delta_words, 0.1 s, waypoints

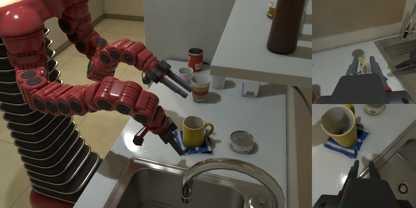R 46 721 728, 41 89 18, 39 0 -92, 26. L 84 585 868, 78 43 -46, -51 1 -86, 30. Camera 1703, -2 59 81, 100 4 0

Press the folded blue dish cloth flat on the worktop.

R left 5 up 11 near 23 ccw 13 tipright 1 open 3 L up 1 near 1 tipaway 0
